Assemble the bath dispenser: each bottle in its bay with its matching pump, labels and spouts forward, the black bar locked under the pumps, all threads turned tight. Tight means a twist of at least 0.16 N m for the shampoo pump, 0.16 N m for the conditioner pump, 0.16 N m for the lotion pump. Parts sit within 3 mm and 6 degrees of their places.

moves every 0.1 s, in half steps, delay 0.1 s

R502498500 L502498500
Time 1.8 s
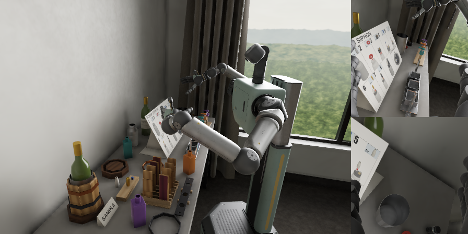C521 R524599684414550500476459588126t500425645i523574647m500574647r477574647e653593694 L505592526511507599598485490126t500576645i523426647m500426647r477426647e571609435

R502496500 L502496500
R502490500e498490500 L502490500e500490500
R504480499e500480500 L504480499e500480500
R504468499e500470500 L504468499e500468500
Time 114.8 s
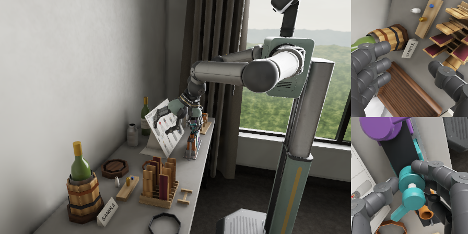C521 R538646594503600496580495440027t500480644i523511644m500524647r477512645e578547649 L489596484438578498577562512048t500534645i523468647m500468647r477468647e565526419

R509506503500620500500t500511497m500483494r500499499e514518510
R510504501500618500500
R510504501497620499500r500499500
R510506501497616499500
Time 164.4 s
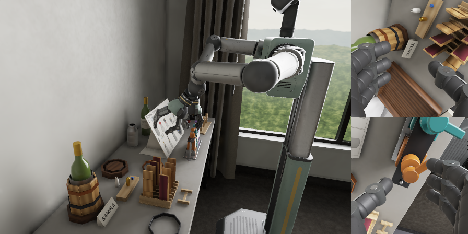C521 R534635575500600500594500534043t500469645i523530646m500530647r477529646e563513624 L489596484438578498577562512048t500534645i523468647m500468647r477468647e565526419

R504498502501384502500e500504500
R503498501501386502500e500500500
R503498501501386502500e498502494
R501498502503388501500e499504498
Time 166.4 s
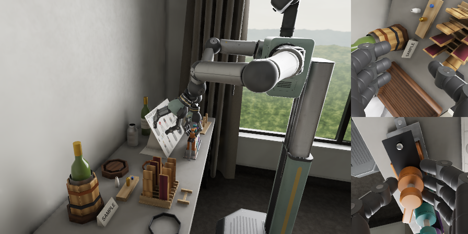C521 R535647574500600500412500547029t500478644i523521646m500524647r477521646e561517617 L489596484438578498577562512048t500534645i523468647m500468647r477468647e565526419

R501500502498580501500t500514495i500493498m500486496r500493498
R501500504498604501500t500512496m500483496e505546537
R501500504498612501500t500512496m500482495r500496499e510554541
R501500504497610499500i500498500
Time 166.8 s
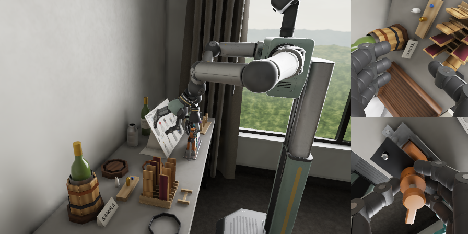C521 R534647574500600500453500588028t500480644i523514644m500526647r477515645e562522622 L489597484438578498577562512048t500534645i523468647m500468647r477468647e565526419

R501500504497612499500t500513495i500498500m500482495
R502500503500610500500
R502502503500610500500
R504502502498612501500
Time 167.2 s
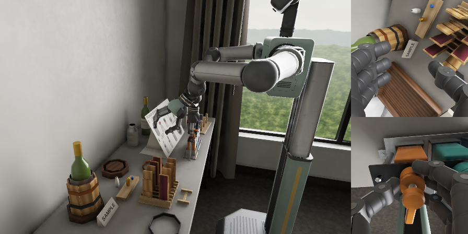C521 R534647575499600500533500594027t500480644i523512644m500525647r477514645e564531628 L489596484438578498577562512048t500534645i523468647m500468647r477468647e565526419

R505500504498610501500
R505500504497612499500
R504502502497612499500e508526509
R504502502498610501500
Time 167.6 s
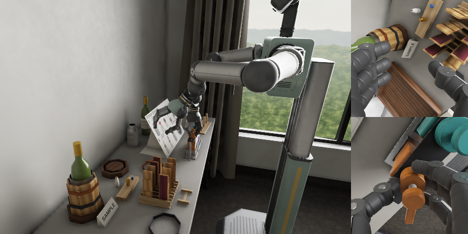C521 R534647575500600500592500539027t500480644i523512644m500525647r477514645e566539631 L489596484438578498577562512048t500534645i523468647m500468647r477468647e565526419

R506502501500610500500
R506502501500608500500e508526502
R506502501498610501500
R506502501498610501500e506518501
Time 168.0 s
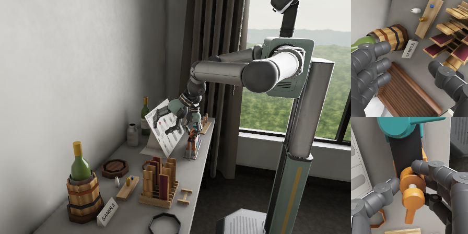C521 R534647576500600500591500460027t500480644i523512644m500525647r477514645e568545632 L489596484438578498577562512048t500534645i523468647m500468647r477468647e565526419

R506502501498610501500e498498497
R504500499500610500500
R505500497500610500500e499500496
R503502498498610501500e498496497
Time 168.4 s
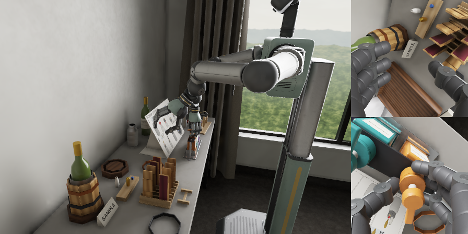C521 R535647576500600500532500405027t500480644i523512644m500525647r477514645e569547633 L489596484438578498577562512048t500534645i523468647m500468647r477468647e565526419

R503502501499610503500e498496497
R504500499500612500500e499504496
R504500499500610500500t500513496m500481495e499502496
R503500498498612501500e499504496
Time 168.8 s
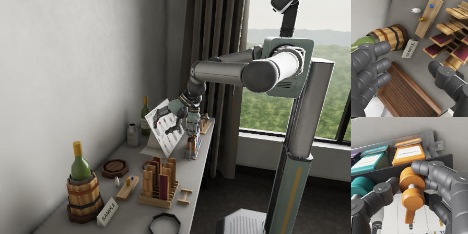C521 R535647575500600500453500412027t500480644i523512644m500525647r477514645e569546633 L489596484438578498577562512048t500534645i523468647m500468647r477468647e565526419

R502500499498612501500e499502496
R502500499500610500500e499502496
R500500500500608500500t500511496m500484496e498504494
R500500500500610500500t500505499m500493499r500499500
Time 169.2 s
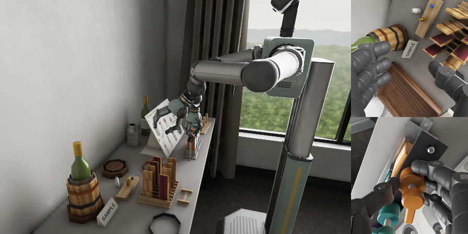C521 R535648575500600500403500475027t500480644i523512644m500525647r477514645e569547633 L489596484438578498577562512048t500534645i523468647m500468647r477468647e565526419

R500500500498608501500t500499500m500500501r500501500e506520498
R503502501498574501500i500501500m500501500
R502500503500532500500t500499500i500502500r500501500
R502500503t500499500m500501499r500501500
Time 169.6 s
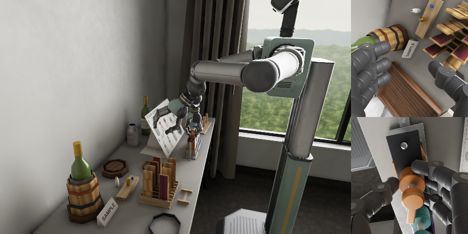C521 R534648575500600499407500537031t500478645i523512644m500527648r477514645e570550633 L489596484438578498577562512048t500534645i523468647m500468647r477468647e565526419

Rt500498499i500503500m500502499r500503500
Rt500494500i500509501m500505499r500509501
Rt500490500i500513502m500507499r500512501
Rt500492500i500513502m500504500r500511501
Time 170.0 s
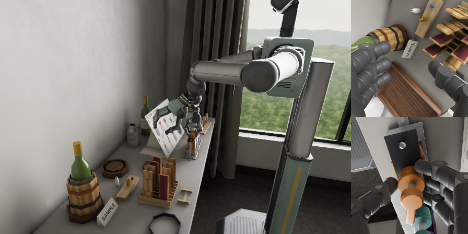C521 R534648575500600500407500538037t500475644i523517644m500530647r477519645e570550633 L489596484438578498577562512048t500534645i523468647m500468647r477468647e565526419

Rm500501500r500508501
R503496501t500498500i500505501m500498500
R501480502i500503501m500497500
R498456504e492468506
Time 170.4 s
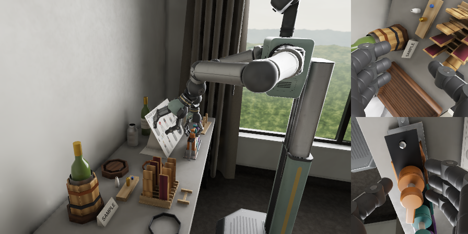C521 R534647575500600500407500538045t500469644i523528646m500532647r477529646e570550633 L489596484438578498577562512048t500534645i523468647m500468647r477468647e565526419

R498444504501492502500e486450504
R501444502501480502500e487450502
R503462501500448500500e491460501
R503482501502412499500
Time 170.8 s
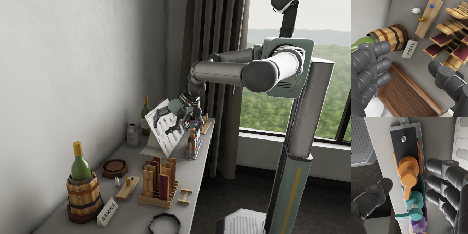C521 R534637575499600500404499527044t500469644i523529647m500530647r477529646e568542634 L489596484438578498577562512048t500534645i523468647m500468647r477468647e565526419

R503496501502392499500
R501498502500386500500
R501498502500388500500e492470491
R501498502502388499500
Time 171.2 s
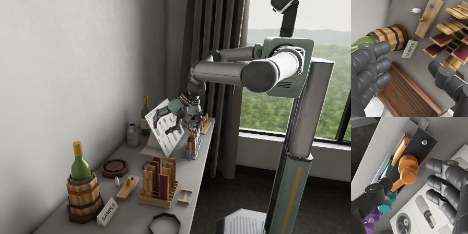C521 R534636575499600500413500450044t500469644i523529647m500530647r477529646e567536634 L489596484438578498577562512048t500534645i523468647m500468647r477468647e565526419

R503498501502386499500
R503498501500386500500
R503498501500388500500
R504500502502388499500
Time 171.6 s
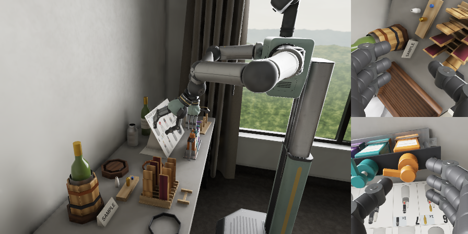C521 R534636575500600500480500402044t500469644i523529647m500530647r477529646e565529632 L489596484438578498577562512048t500534645i523468647m500468647r477468647e565526419

R502510503502410499500
R501522502500442500500
R501540502500470500500
R502554506500488500500i500499500m500499500r500499500
